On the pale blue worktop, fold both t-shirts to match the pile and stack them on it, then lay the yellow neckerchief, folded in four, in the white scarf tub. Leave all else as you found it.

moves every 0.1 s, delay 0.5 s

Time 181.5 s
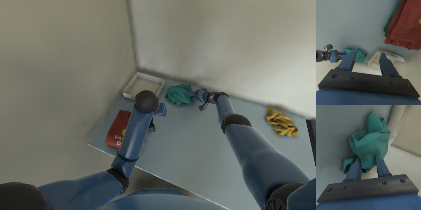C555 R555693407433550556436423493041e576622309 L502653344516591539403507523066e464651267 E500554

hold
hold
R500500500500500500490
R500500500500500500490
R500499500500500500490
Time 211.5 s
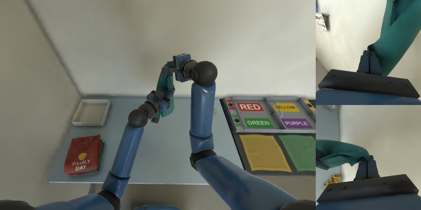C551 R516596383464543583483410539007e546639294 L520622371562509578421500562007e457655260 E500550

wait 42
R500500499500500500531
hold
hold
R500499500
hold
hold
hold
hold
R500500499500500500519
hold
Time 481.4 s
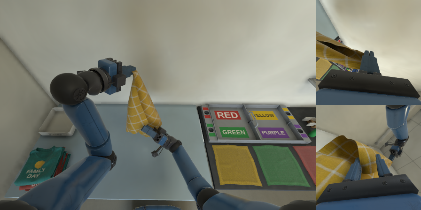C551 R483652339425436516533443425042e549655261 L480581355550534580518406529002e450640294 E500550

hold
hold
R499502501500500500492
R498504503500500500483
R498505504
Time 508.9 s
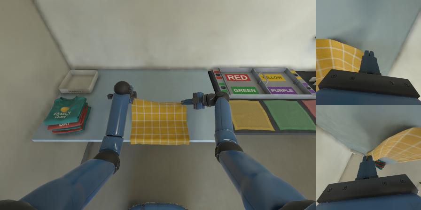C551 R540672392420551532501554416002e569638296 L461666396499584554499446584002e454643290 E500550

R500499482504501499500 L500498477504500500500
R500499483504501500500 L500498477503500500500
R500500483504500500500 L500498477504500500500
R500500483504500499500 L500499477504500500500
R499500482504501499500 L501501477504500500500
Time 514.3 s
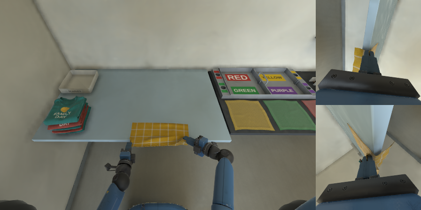C551 R541695345429536560501586450002e555658236 L462697337499538593500407538002e439653210 E500550

R500497501 L500497501
R500498501500500500507 L500496501500500500506
R500497502 L500497501
R500499501500500500503 L500498501500500500516
R500499501 L500498501
R500499501 L500498501
hold
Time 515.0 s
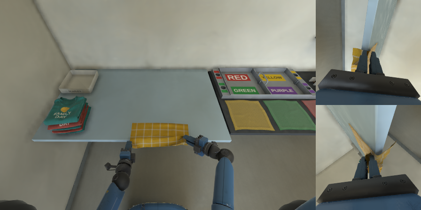C551 R541694345429536561501587450016e555658236 L462696338499538593500407538005e439653210 E500550

R500499500
R502498498 L500499497
R505498495500500500503 L500498494500500500503
R508497492 L500498492
R510496490500500500504 L500497490500500500505
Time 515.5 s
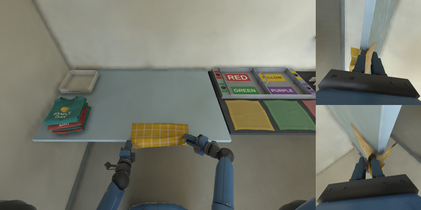C551 R541693346429536561501587450020e555658236 L462695338499538593500407538020e439653210 E500550

R510495490 L500497489
R510495490 L500497489500500500507
R511496490 L500497490
R511496490500500500503 L500497490
R509496491 L500497490
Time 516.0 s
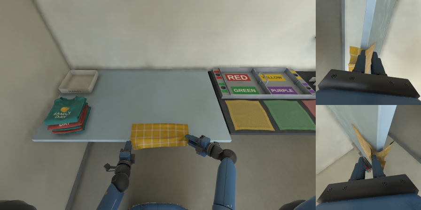C551 R544692343429536561501587450024e555658235 L462695335499538593500407538020e438652208 E500550

R508496493 L500497491
R506497494 L500498494
R504499496 L500499496
hold
hold
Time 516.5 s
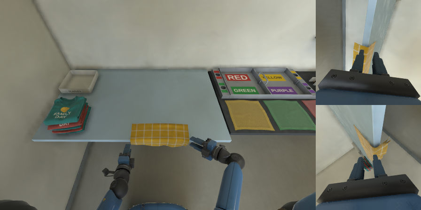C551 R550690338429536561501587450027e553658233 L462693329498538593500407538027e435650204 E500550

R500499500
hold
hold
hold
hold
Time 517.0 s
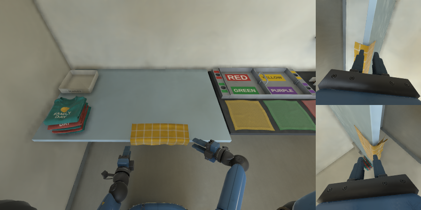C551 R552689335429536561501587450027e552658232 L462692327498538593500407538027e433648202 E500550

L501500500
hold
hold
hold
hold
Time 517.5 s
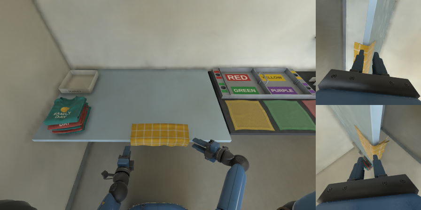C551 R552689335429536561501587450027e552658232 L462692327499538593500407538027e433648202 E500550

hold
hold
R500499500 L500499499
R500493500e500493500 L500493499e500492499
R500485500e500484500 L500485500e501484500
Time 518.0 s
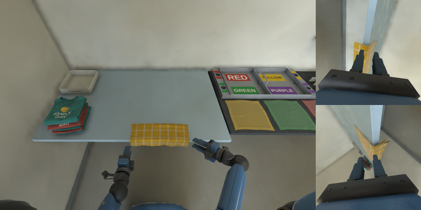C551 R552689335429536561501587450027e552658232 L462692327499538593500407538027e433648202 E500550

R500478500e500479500 L500478500e501479500
R500475500e500479500 L500475500e500478499
R500475500e500479500 L500475500e500479499
R500478500e500480500 L500478500e501479499
R500482500e500480500 L500482500e501480500
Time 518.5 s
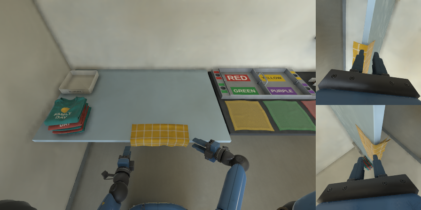C551 R552689335429536561501587450027e552658232 L462692327499538593500407538027e432648202 E500550

R500487500e500480501 L500487500e501481501
R500494500
hold
hold
hold
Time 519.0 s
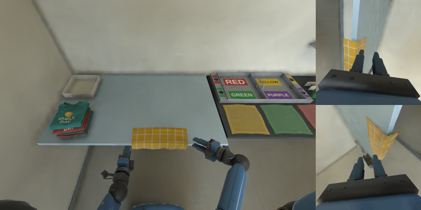C551 R552688335429536561501587450027e552658232 L462691327499538593500407538027e432648202 E500550

hold
B502503497
B507512488
B515523476
B522534466
B528542458
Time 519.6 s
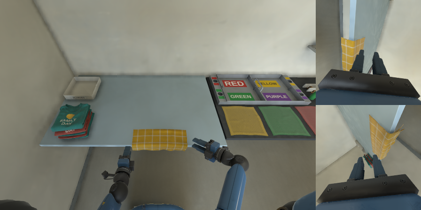C551 R552689335429536561501587450027e552658232 L462693327499538593500407538027e432648202 E500550

B532548452
B534551448
B533550448
B532547450
B528541456
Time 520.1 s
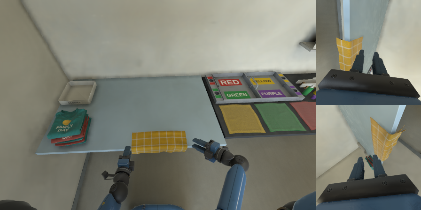C551 R551689336429535561501587450027e548658234 L462692327498538593500407538027e428648206 E500550

B523534463
B516525473
B509515485
hold
hold
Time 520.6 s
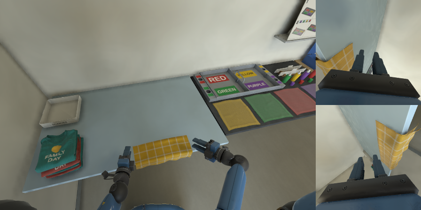C551 R552689335429536561501587450027e551658233 L463693327499538593500407538027e431648204 E500550

hold
hold
hold
hold
hold
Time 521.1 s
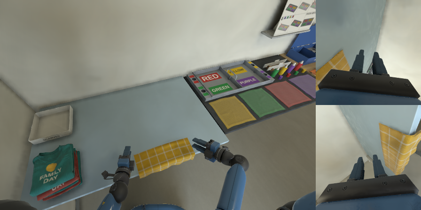C551 R552689335429536561501587450027e553658232 L463693326499538592500408538027e434648201 E500550

hold
hold
hold
R499500501497502500503 L502500501499497498504
R498501503494505500508 L503501502497494495509
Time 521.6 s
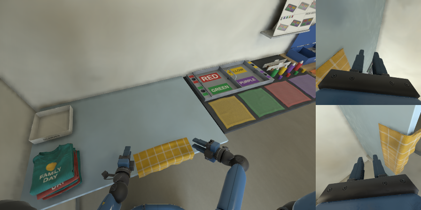C551 R552689335429536561501587450027e553658232 L463693327499538593500407538027e433648201 E500550

R497501504491508501500 L505501503495491493500
R496502505489509501513 L507501503494489491514
R496502505488510501500 L509502502494488490500
R497503504488510501505 L509502502494488490505
R497503504488510501500 L508502502494488491500
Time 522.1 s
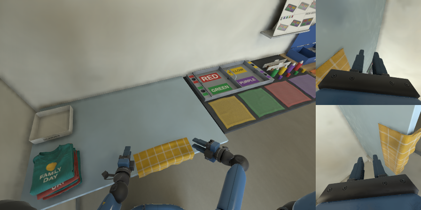C551 R552689336430537561500586448027e552658232 L462693327497538592498408538027e432649203 E500550

R496503504488510501505 L507503502494489491504
R495504504488510501500 L507503502494489490500
R495504504488510501504 L507503502494488490505
R496504504488510501500 L508503502494488491500
R496504504488510501505 L508503501494488491505
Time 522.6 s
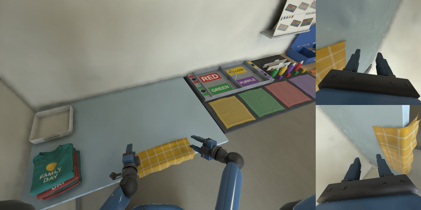C551 R550691338441550563487572431045e552657228 L467694328485550585472415545046e431653214 E500550

R495504504488510501500 L507503501494488490500
R495505503488510501505 L507504502494488490505
R495505503488510501500 L507504501494488490500
R494505503488510501505 L507504501494489491505
R494505503488510501500 L507504501494489491500
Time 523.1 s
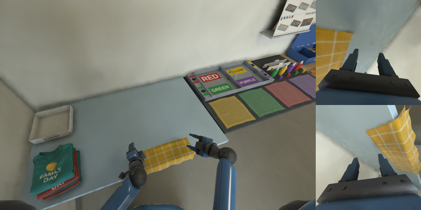C551 R548693340451562561473556421054e553657228 L471695329478561576449426545055e435655221 E500550

R494506502488510501504 L507504501494488490504
R494506503488510501500 L507504501494488490500
R494506502488510501505 L507504501494488491505
R494505502488510501500 L507505501494488491500
R493506502488510501505 L507505501494488490505
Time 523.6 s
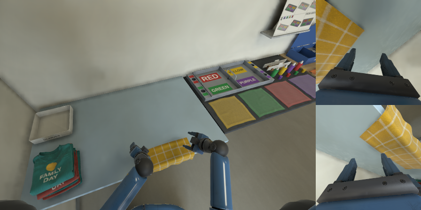C551 R544696342462576553455534418069e556658233 L475698330475575561426444537070e442657231 E500550

R493506503488510501500 L507504501494488490500
R494506502488510501505 L507504501494489490505
R494506502487509501500 L507505501494489490500
R493506502488509501505 L507505500494488491505
R492506502488510501500 L508505500494488491500
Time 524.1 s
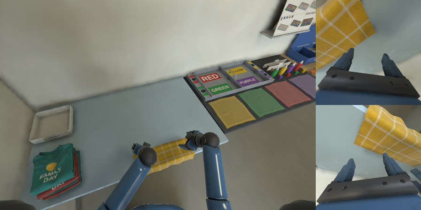C551 R541699344470586541439515423083e557658242 L479700330477586547410463523083e448658238 E500550

R492507502488510500500 L507505500494488490500
R493507502490511498500 L506506501494488491500
R494508502493511495500 L506508501493487493500
R494510503494511493500 L506510501493487495500
R494512503494511492500 L505511501493487495500
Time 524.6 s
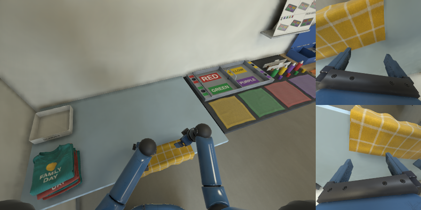C551 R538702345474593526426498433093e556657250 L483703331484593533402481507094e451658243 E500550

R494511503495510493500 L504511501494488495500
R495510502496509494500 L504511501495489496500
R496508501497507495500 L503508500496492497500
R498505501498505497500 L502505500497495498500
R499503501 L501504500499497499500
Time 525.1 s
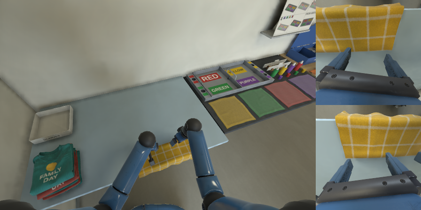C551 R534708347486598513412494453093e553655261 L487708331492598517402496481094e455657251 E500550

R500504500 L500504500
R500506499 L500505499
R500506499 L500506500
R500506500 L500506500
R500505500 L500505500
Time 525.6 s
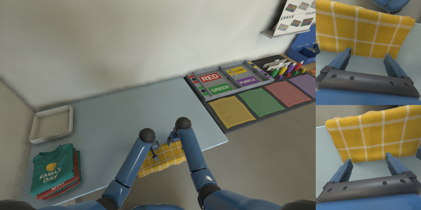C551 R532712347496600508406500465093e551654264 L488712332496600508406499466094e456656254 E500550

R500503500 L500503500
R500502499 L500502500
R500501500
hold
R500501500
